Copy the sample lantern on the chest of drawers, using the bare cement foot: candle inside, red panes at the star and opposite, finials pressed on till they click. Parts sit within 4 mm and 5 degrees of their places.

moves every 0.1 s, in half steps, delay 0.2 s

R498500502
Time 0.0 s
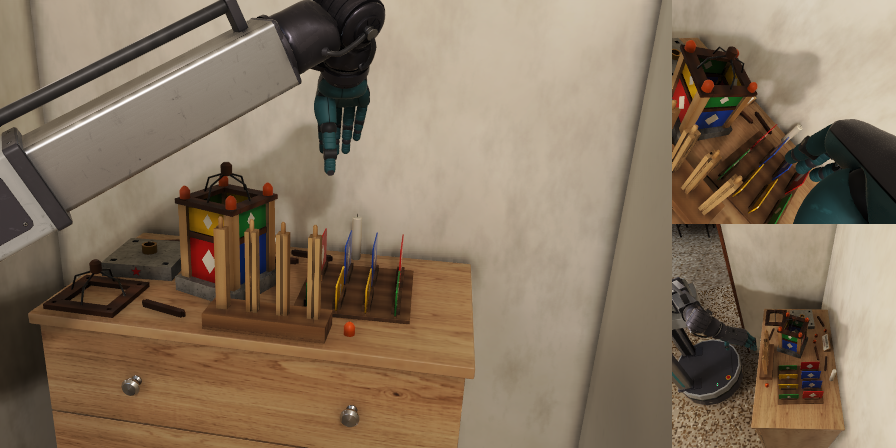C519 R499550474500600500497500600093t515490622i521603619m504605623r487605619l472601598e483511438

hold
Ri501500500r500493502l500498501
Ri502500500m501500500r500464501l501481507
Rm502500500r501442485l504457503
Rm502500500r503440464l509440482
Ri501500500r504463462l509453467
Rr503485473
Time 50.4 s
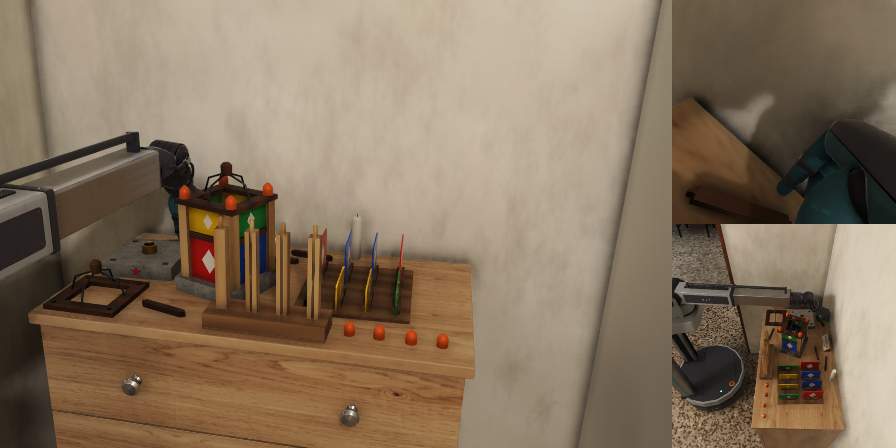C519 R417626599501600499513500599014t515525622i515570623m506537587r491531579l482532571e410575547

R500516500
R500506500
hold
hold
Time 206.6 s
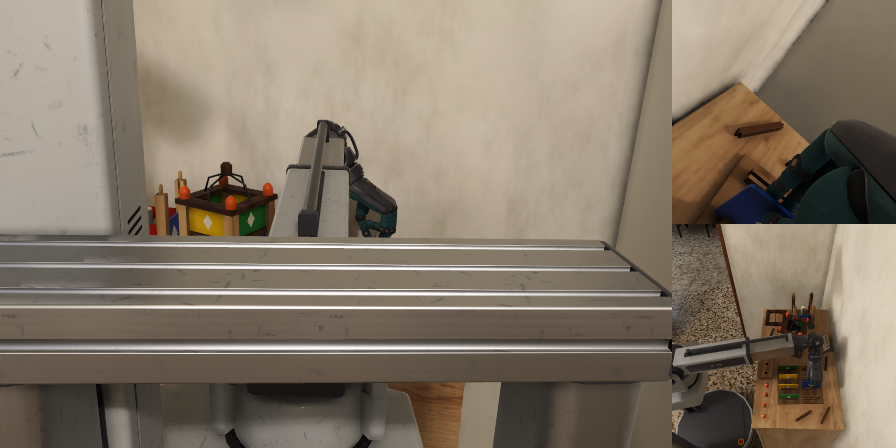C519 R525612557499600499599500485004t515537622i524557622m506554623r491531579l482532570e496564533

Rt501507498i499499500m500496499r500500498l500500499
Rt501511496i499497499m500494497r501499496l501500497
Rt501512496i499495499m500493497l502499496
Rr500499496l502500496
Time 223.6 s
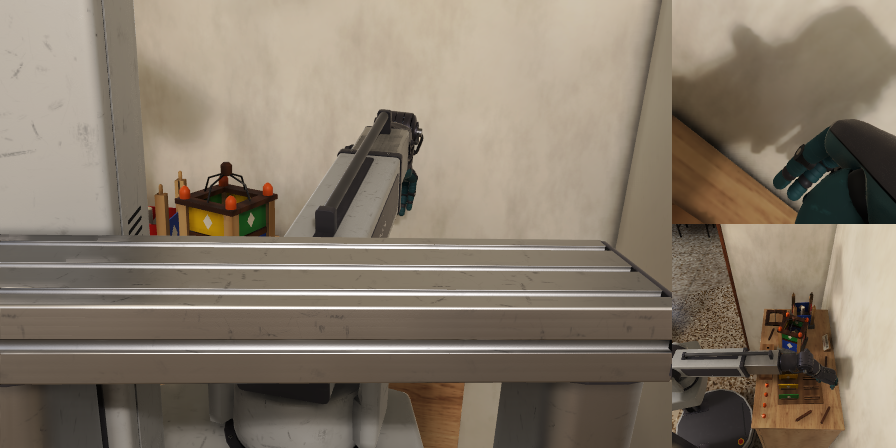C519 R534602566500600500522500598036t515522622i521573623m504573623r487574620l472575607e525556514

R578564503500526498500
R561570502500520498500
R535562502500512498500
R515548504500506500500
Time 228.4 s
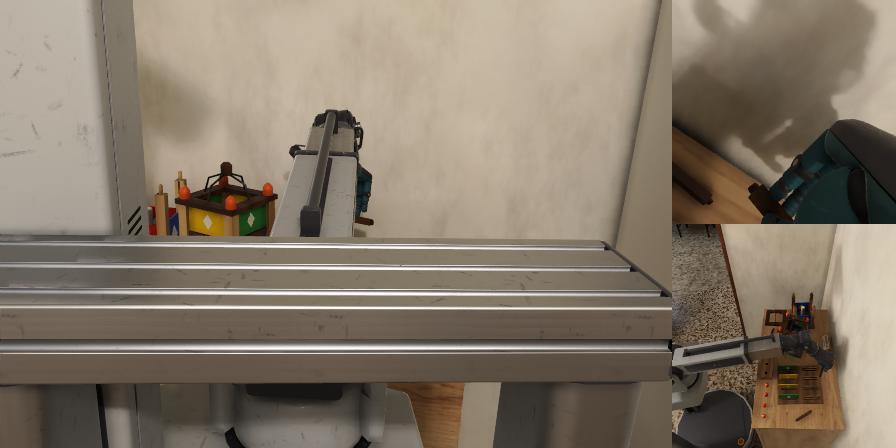C519 R506601572504600499529499596007t515535622i521559622m504555623r488552619l473554607e498555520

R401456513500486500500
R401458513500486500500
R399458513500488500500
R397460514498488500500
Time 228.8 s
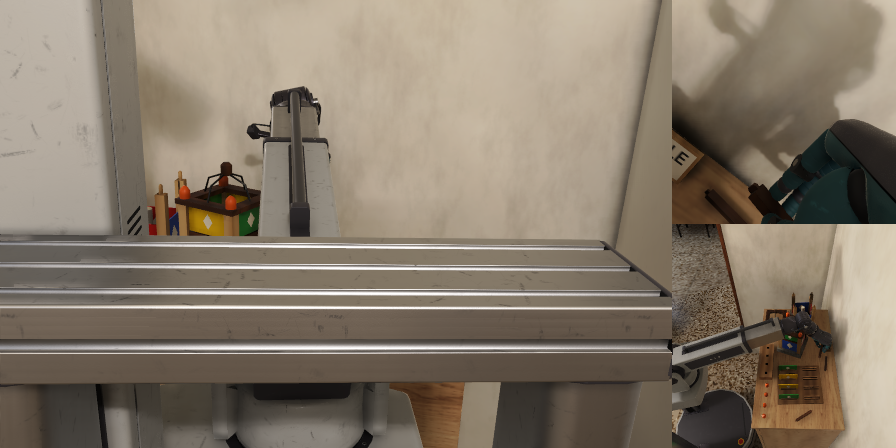C519 R484592574505600499521500598007t515535622i521559622m504555623r488552619l473554607e482547522

R397462514498488500500
R397464514500488500500
R397466514500488500500
R397468514500486500500
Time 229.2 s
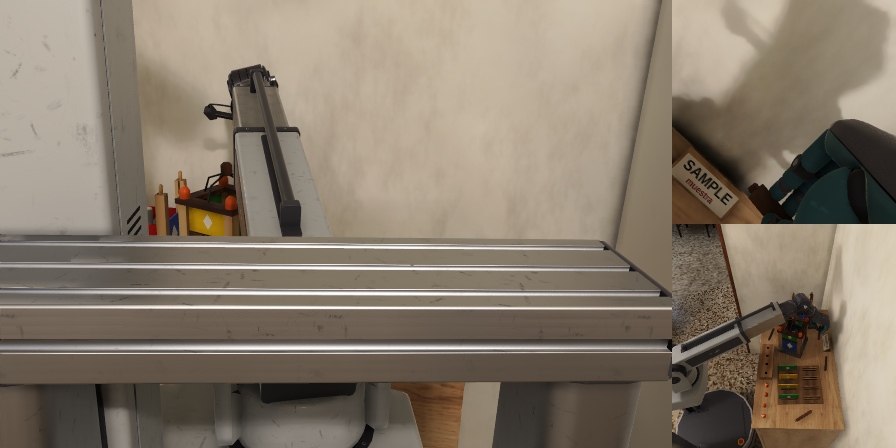C519 R462583577506600499512500599007t515535622i521559622m504555623r488552619l473554607e464539525

R397472512498486500500
R393476513498488500500
R393482513500488500500
R393490513500488500500
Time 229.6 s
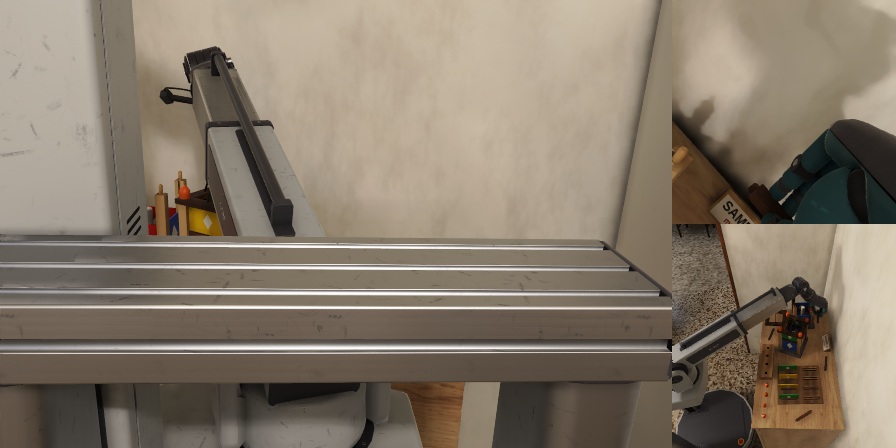C519 R440576579507600499502501600007t515535622i521559622m504555623r488552619l473554607e447533529

R395500512500488500500t500515494m500492496r500499499
R397510512500488500500
R406518510500490500500
R434526507500494500500
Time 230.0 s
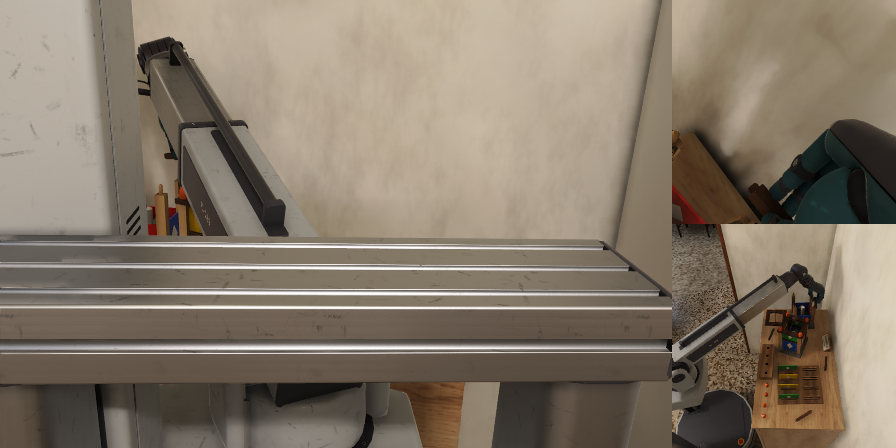C519 R416574582508600499494502600007t515535622i521559622m504555623r488552619l473554607e427531532

R466532504500496502500
R492522501
hold
hold
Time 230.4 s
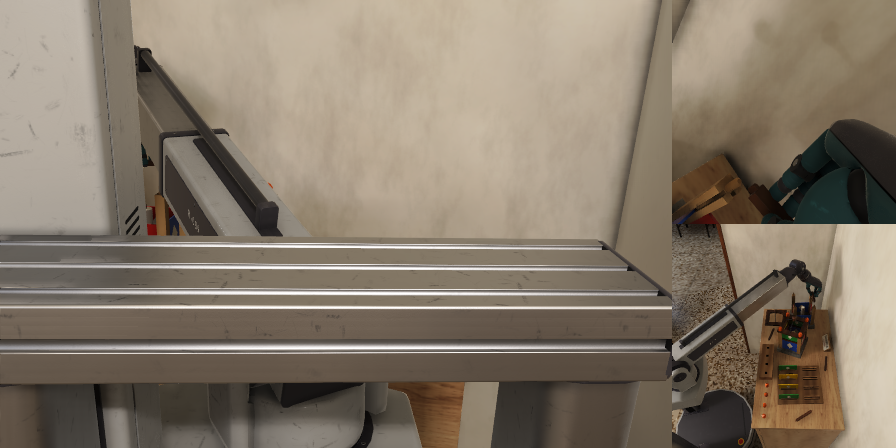C519 R401579583509600499489502599007t515535622i521559622m503555623r488552619l473554607e415535534

hold
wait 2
R504498501r500500501
hold
R504498501
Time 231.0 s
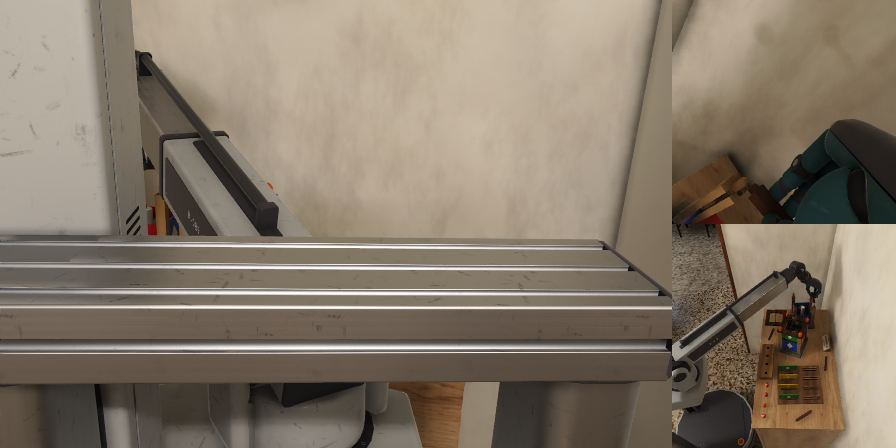C519 R401580583508600499488502599007t515535622i521559622m503555623r488552619l473554607e415536534

hold
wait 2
R502504502
R502508500502500498500
R504510499504500497500
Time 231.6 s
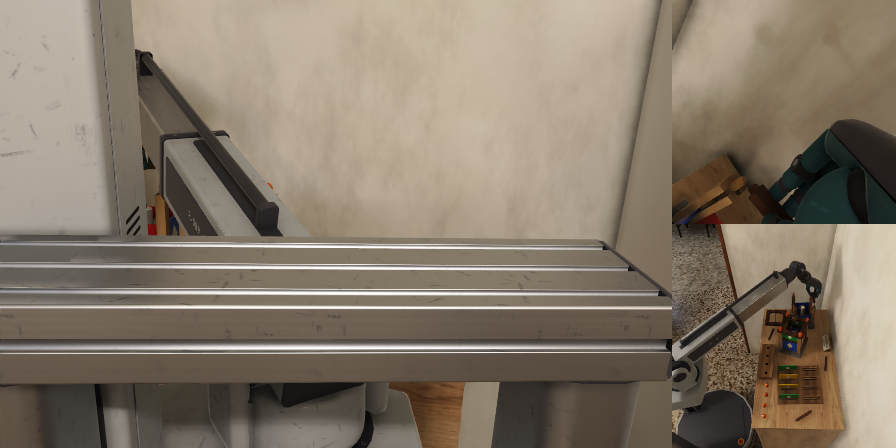C519 R401580583508600499488502599007t515535622i521559622m503555623r487553620l473554607e416536534

R504508499
R502508500502500500500
R502510500504502499500
R502510500
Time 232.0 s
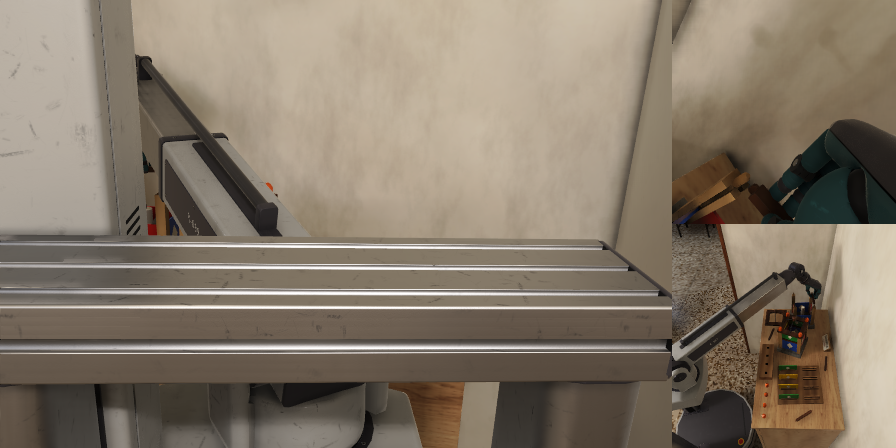C519 R401582583509600501488500599007t515535622i521559622m503555623r487553620l473554607e415538533

R504510499504500499500
R504510501
R502510502
R501506506t499515495m501492496r500499499
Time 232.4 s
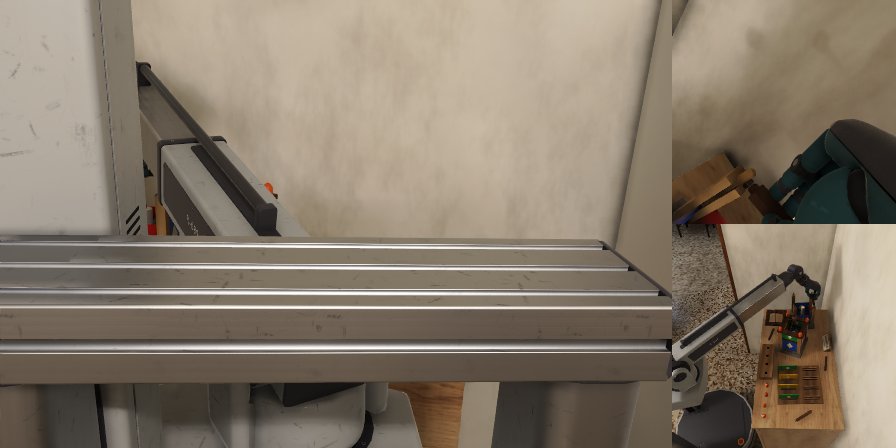C519 R402584583510599504489497599007t515535622i521559622m503555623r487553620l473554607e415540532

R501504508
R497502507
R492502503500498500500i499494498r500498499
R494502501500496502500
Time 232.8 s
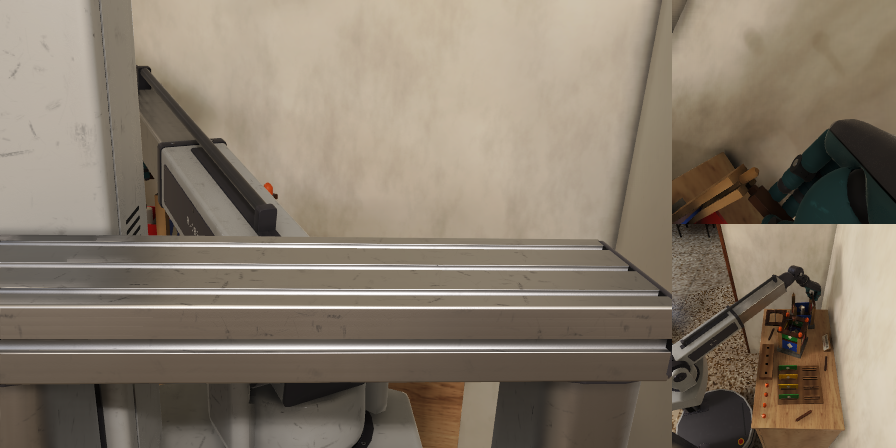C519 R401586584510599504489497599007t515534622i521558622m504555623r487553620l473554607e415542532

R500504500501496506500
R504504497499500508500
R506504497499508506500
R506502499501510506500
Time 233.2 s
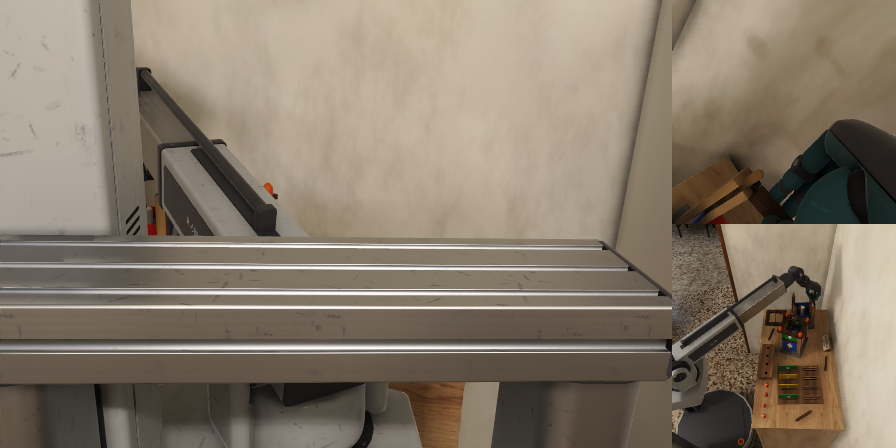C519 R400587584507600505487496599007t515534622i520558622m504555623r487552619l473554607e415543533

R506502501501502506500
R508502501501496504500
R506502501
hold
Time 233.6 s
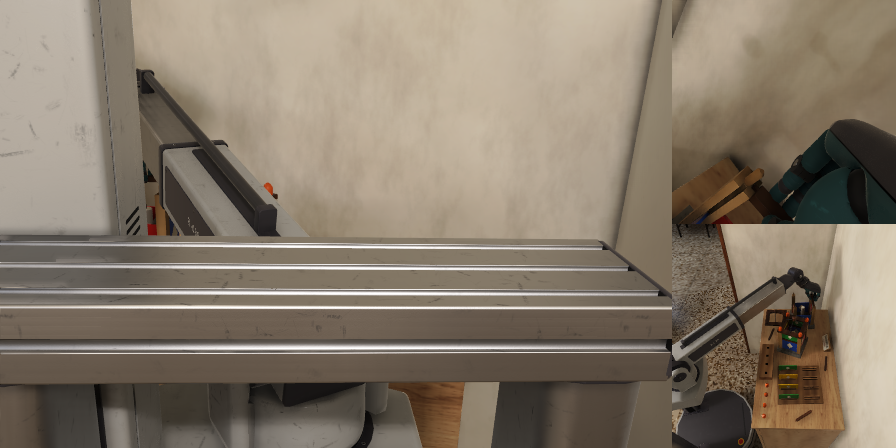C519 R401587583503600505490496599007t515534622i520558622m504555623r487552619l473554607e417543532

R504500501500500502500
hold
hold
hold
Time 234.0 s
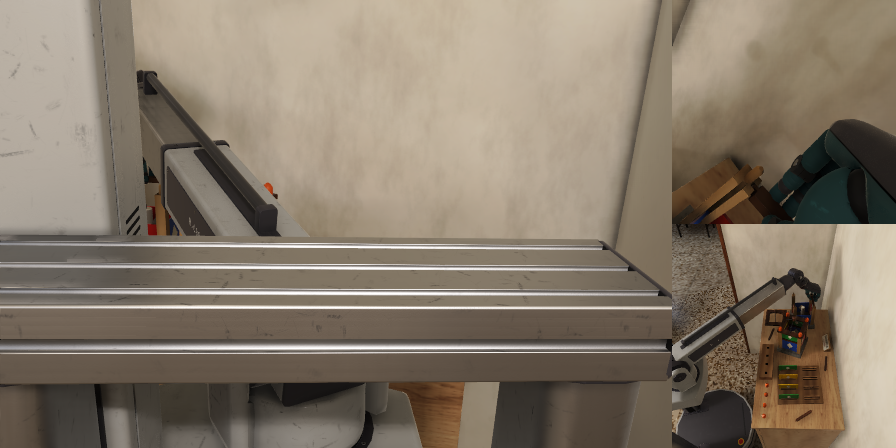C519 R401588583502600505489495599007t515534622i520558622m504555623r487552619l473554607e418544532

R500514502498500500500
R500532502498502500500
R502544502498502502500
R502548502498502502500
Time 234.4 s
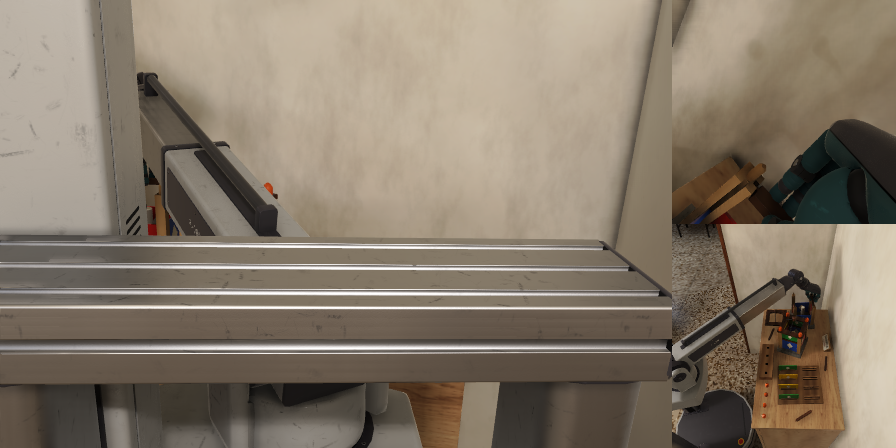C519 R401590583502600504490496599007t515534622i520558622m504555623r487552619l473554607e418545532

R502546502
R502538502
R502522500
hold
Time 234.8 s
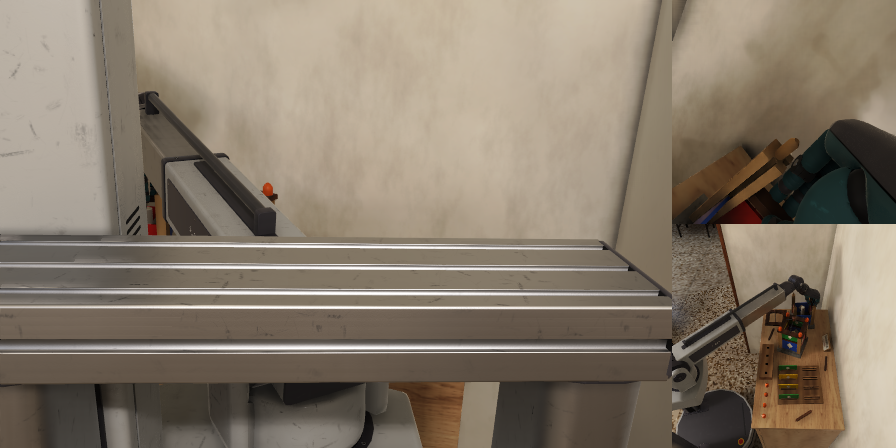C519 R401600583501600503491497600007t515534622i520558622m504555623r487552619l473554607e418553532

hold
Rt500516494i500495499
R502500502t500513496i500496499m501495498r500499500
R502502502t500504499i500499500m500498499r500499500
R502504502t500499500i500501500m500501500r500501500
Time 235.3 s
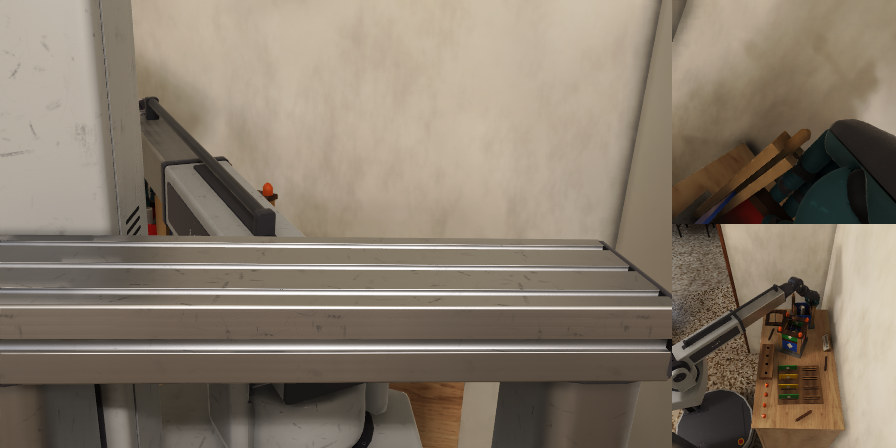C519 R401601583501600503491497600007t515534622i520558622m504555623r487552619l473554607e418556532

Rl500501500
Rt500499500i500501500m500501500r500502500l500502500
Ri500501500
Rt500497500i500503501m500503500r500503500l500504500
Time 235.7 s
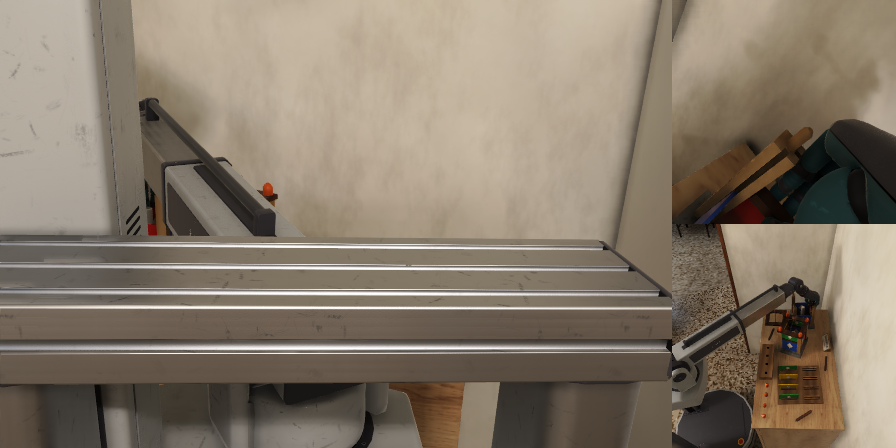C519 R401602583501600503491497600011t515532623i521560622m504556623r487553619l473555607e418556532

Rt500494500i500506501m500508500r500509500l500506500
Rt500494500i500508501m500511500r500514501l500510501
Rt500497499i500505500r500511500l500507500
Rl500508500
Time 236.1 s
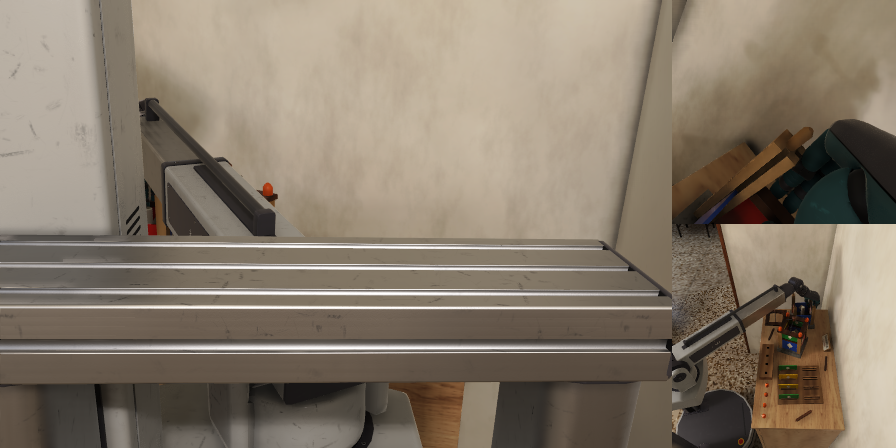C519 R401602583501600503491497600020t515528623i521564623m504562623r487560619l473560608e418556532

hold
R502496502
R502480502t500497500i500504500m500503500r501504500l500505500
R502462500t500495500i500505500m500505499r501506500l500506500
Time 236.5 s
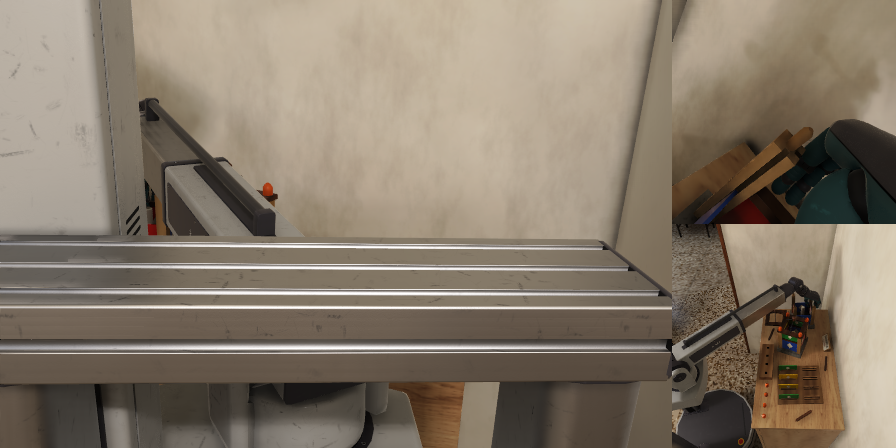C519 R401602583501600503491497600026t515527622i521568623m504568623r487568619l473569608e418556532

R502450500
R502446502m500502500r500502500
R502444502
R502446502
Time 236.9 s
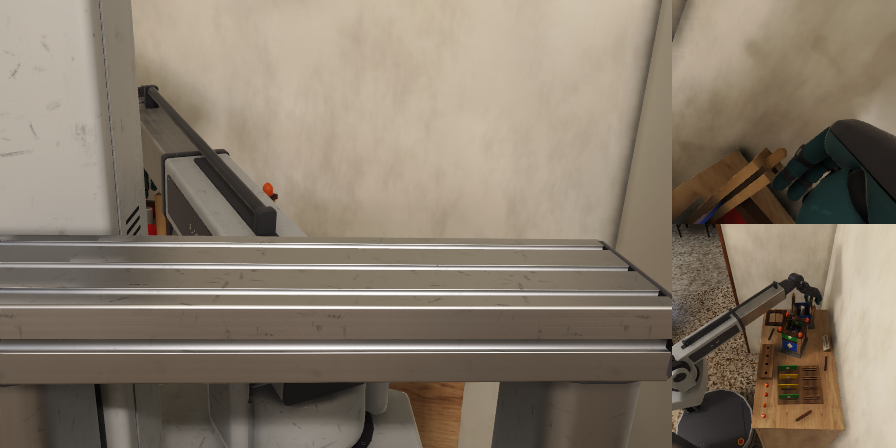C519 R401594583501600503491497600035t515523622i521572623m504573622r488574619l473575608e418550532

R502444502
R506444501
R528450499498502500500
R557460498
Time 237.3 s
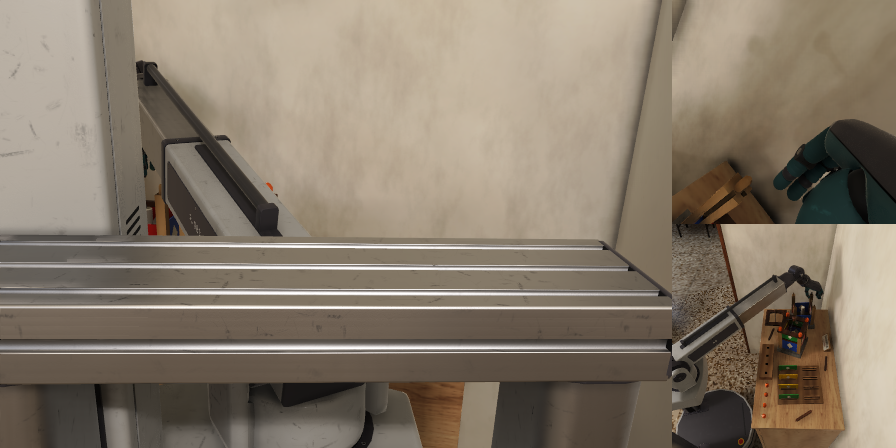C519 R401582583501600503491497600036t515522622i521573623m504573623r488574619l473575608e418540532

R587478499498504500500
R606496500496506501500
R612510503496506501500
R612520505498508500500
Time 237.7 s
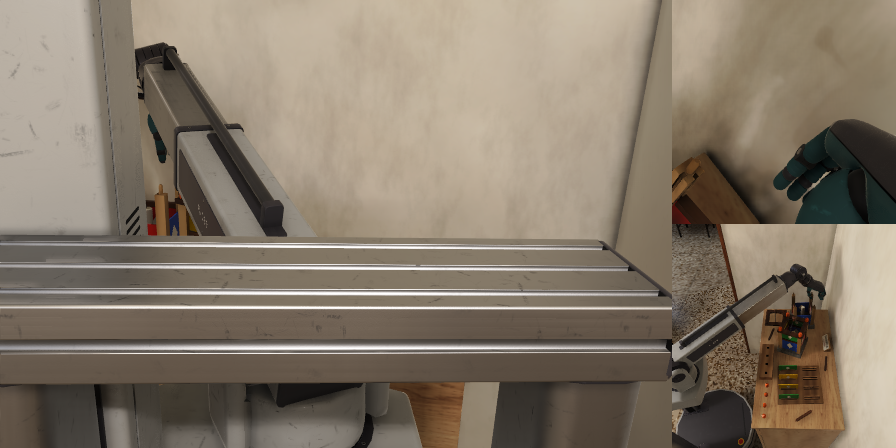C519 R414575583501600502493498600036t515522622i521573623m504573623r488574619l473575608e427533532

R609530506498508500500
R607538506498508500500
R604544504498508500500
R604550502498508500500
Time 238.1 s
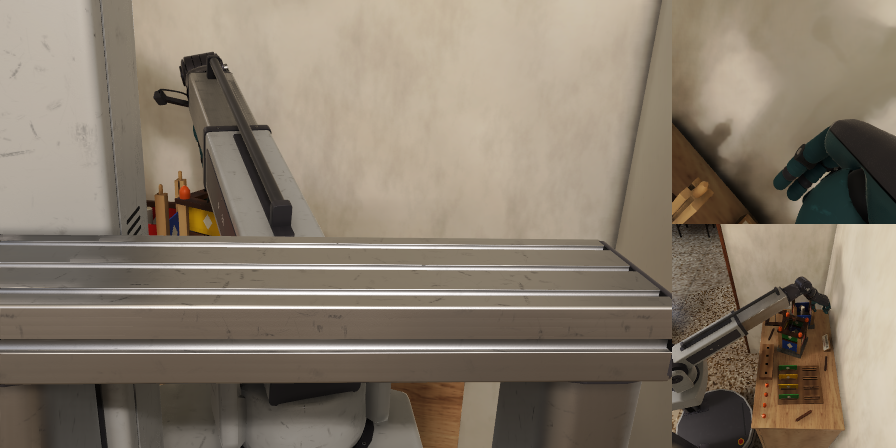C519 R438580584500600500498500600036t515522622i521573623m504573623r488574619l473575608e446536532

R602554501498508500500
R597558497498508500500
R595562496498508498500
R593566498500508498500
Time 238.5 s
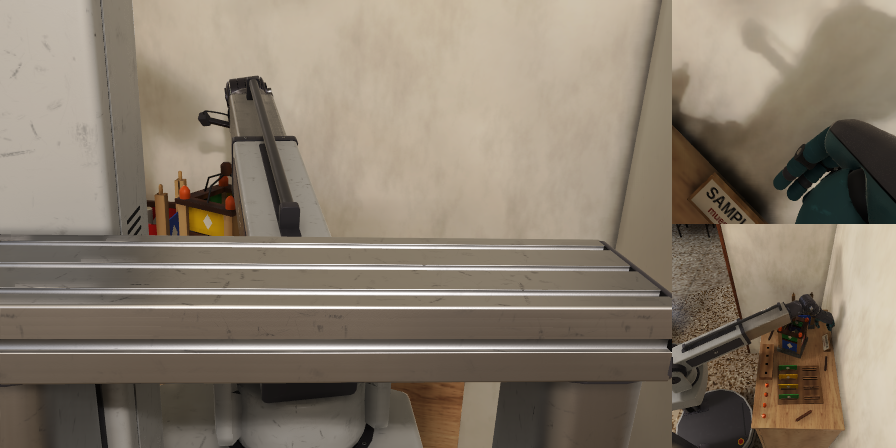C519 R459591584499600499504501600036t515522622i521573623m504573623r488574619l473575608e464545532

R588568503500510498500
R583574508502510498500
R567580511502506498500
R550584510502504498500
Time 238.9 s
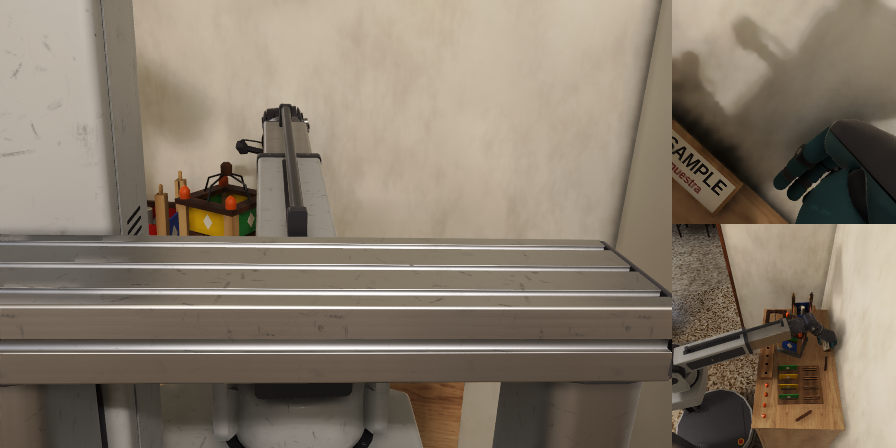C519 R478606584500600498511502599036t515522622i521573623m504573623r488574619l473575608e479557531

R528572507
R513552504500502500500
R502528502
hold
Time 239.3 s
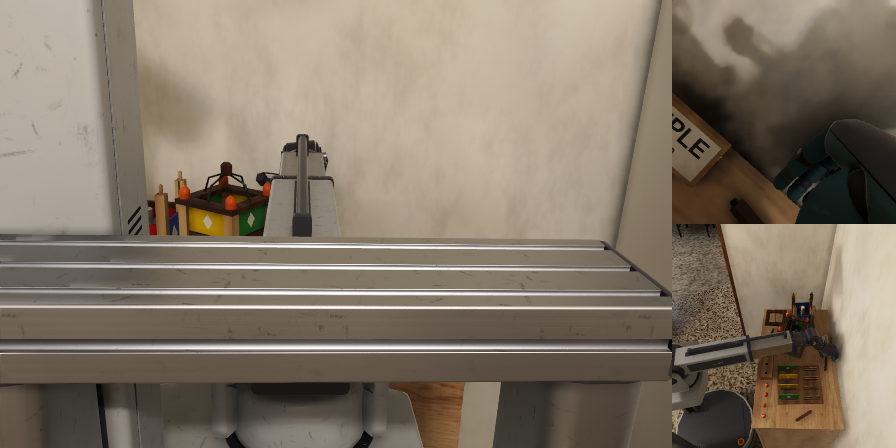C519 R487622586501600499513501599036t515522622i521573623m504573623r488574619l473575608e487571533

hold
R502500500
hold
hold
R500500500
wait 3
R500514502t500503500i500498500m500496500r500496500l500497500
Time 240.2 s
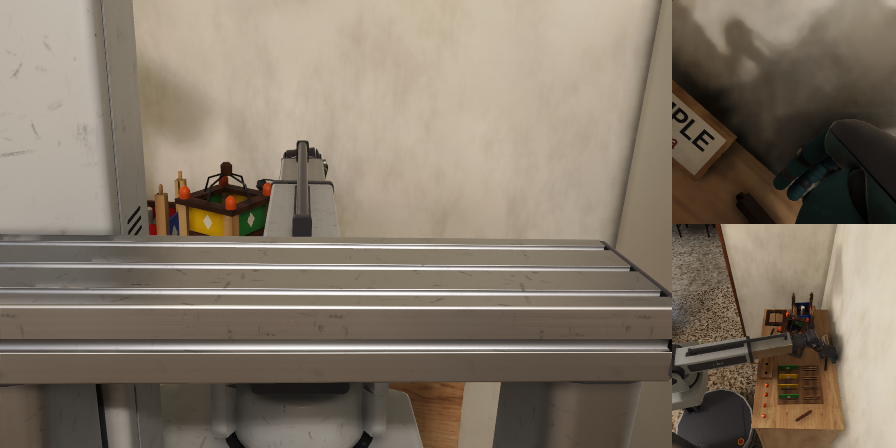C519 R487624585500600499514501599036t515522622i521573623m504573623r488574619l473575608e487574533

R500528502t500505500i500496500m500495500r500495500l500495500
R500532500m500495500r500495500l500495500
R500526500t500504500i500496500m500495500r500495500l500494500
R500516500t500503500i500496500m500495500r500495500l500494500
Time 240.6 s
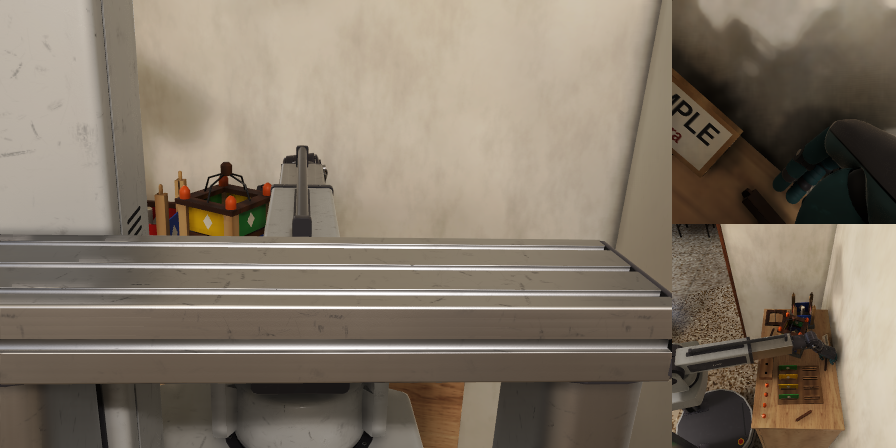C519 R487628585500600499514501599029t515525622i521570623m504569623r488570619l473571608e487576533

R502506502t500503500i500496500m500495500r500495500l500495500
Rt500503500i500496500m500495500r500495500l500495500
Rt500504500i500496500m500495500r500495500l500496500
Ri500495499m500495500r500495500l500496500
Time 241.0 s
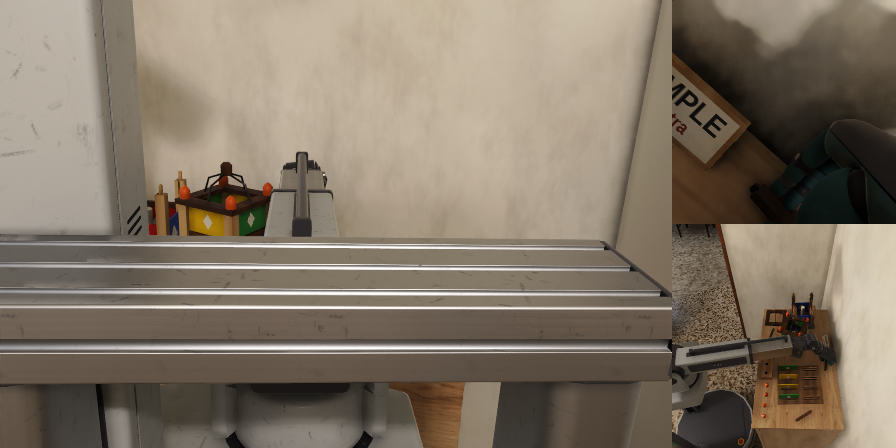C519 R487630586501600499514501599020t515529622i521565623m504563623r488563619l472565608e487579533

Rt500504500i500495499m500495500r500495500l500496500
Rt500504500m500495500r500495500l500496500
Rt500504500i500499500m500495500r500495500l500496500
Rt500499500m500499500r500495500l500495499
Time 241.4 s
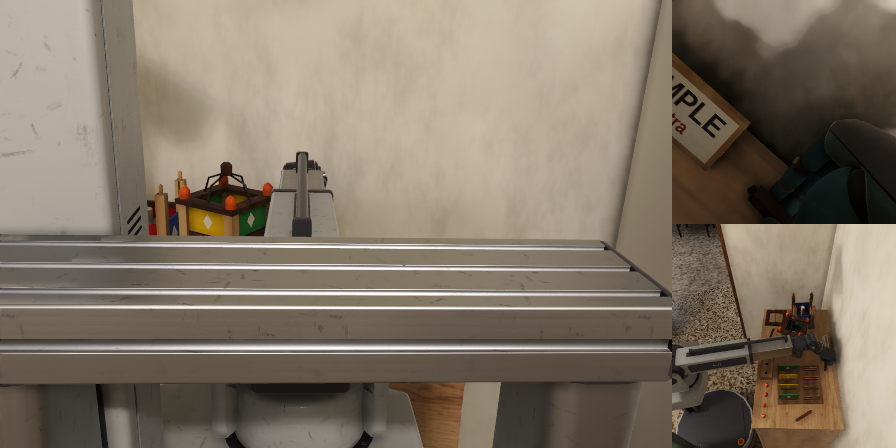C519 R487630585501600499514501599011t515532622i521560622m504557623r488557620l472559608e487579533

hold
Rt500500499i501496499
Rt500501500
R500502500t500502500i500501500m500499500
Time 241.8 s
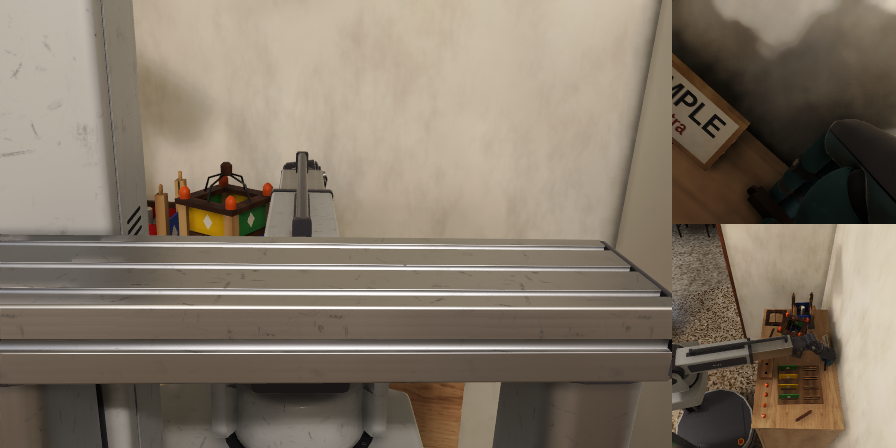C519 R487630586501600499513501599011t515532622i521559622m504555623r488552620l472554607e487579533

Rt501509498i499500500m500497499
Rt501515495i499495499m500496498
Rt502518493i499491497m501494497
Rt501516494i500490497
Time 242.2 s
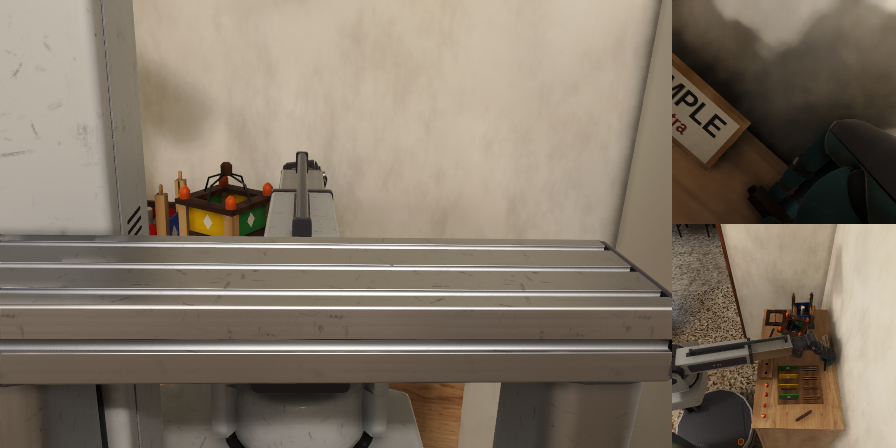C519 R487630585501600499513501599009t515534622i521559622m504555623r488552620l472554607e487579533

R502500502i500490497m501493497r500497499l500499500
R500482502
R500460500
R494432499
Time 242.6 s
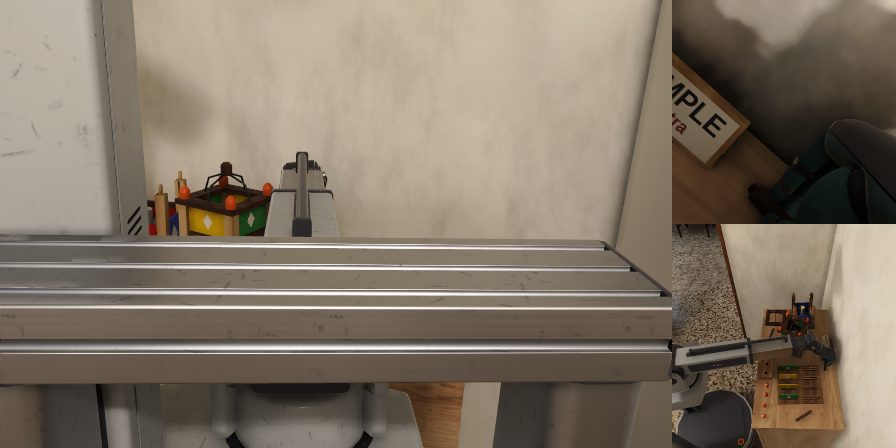C519 R487630585501600499514501599007t516535622i521558622m504555623r487551620l472553607e487579533

R484412499500498500500
R464406494498496498500
R446410491498496498500
R431418490498494498500
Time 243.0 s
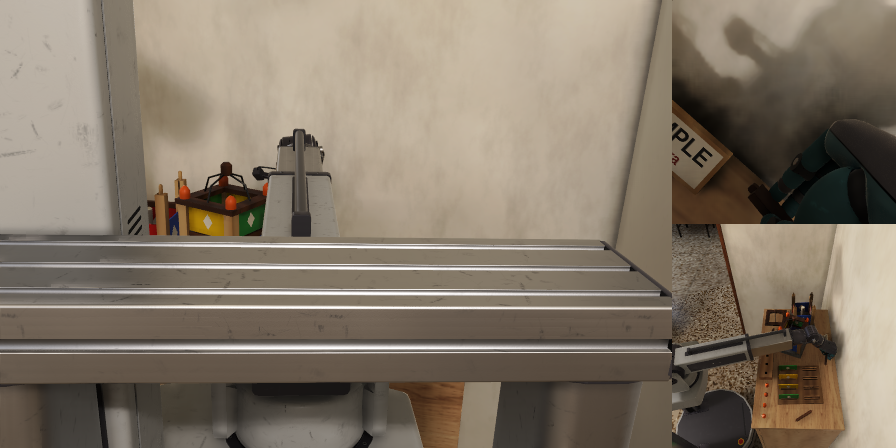C519 R484615585501600499513501599007t516534622i521558622m504555623r487551620l472553607e485568532

R421426489498492498500
R413430489498492500500
R411434491498492500500
R411438491498492498500
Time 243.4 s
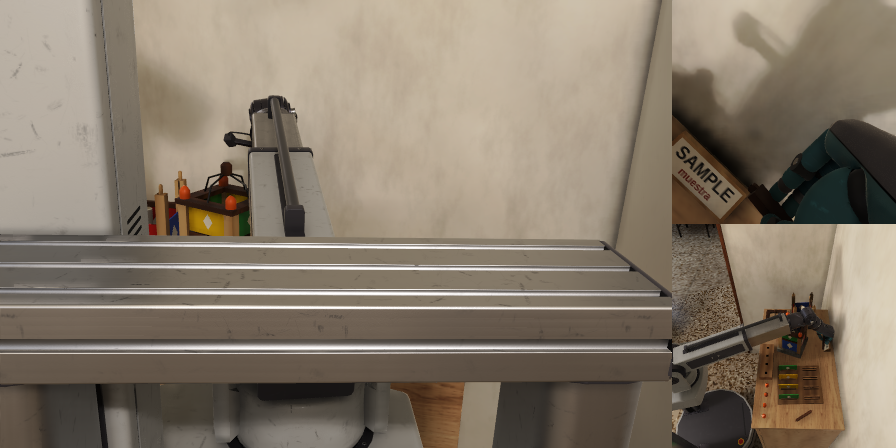C519 R469597582502600498508502600007t516534622i521558622m504555623r487551619l472553607e474553531

R409440487499490496500
R406442486500490498500
R406446484500490498500
R405454478500492498500
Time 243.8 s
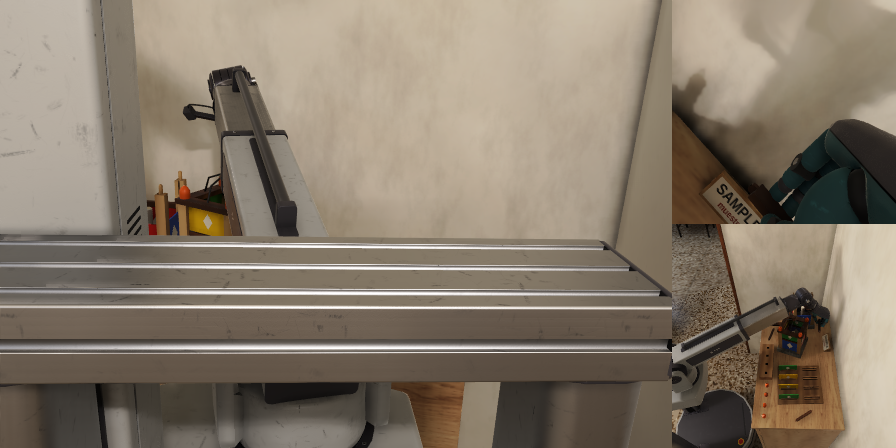C519 R449584579505600497502502600007t516534622i521558622m504555623r487551619l472553607e458541530

R405462470500492498500
R404472462500490500500
R405484456500490500500t499516494m500494498
R406494449500492500500
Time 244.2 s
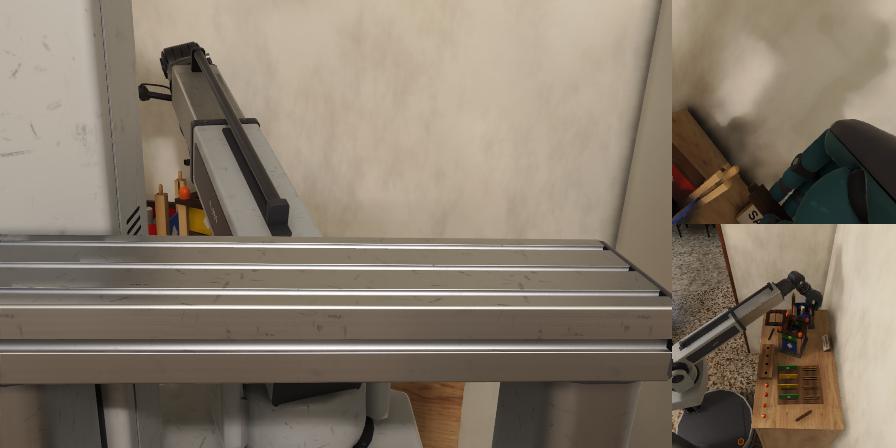C519 R428575574507600498496502600007t516534622i521558622m504555623r487551619l472553607e441532526

R407502445500494500500
R413510442500494500500
R424516446500494500500
R446526461498494500500
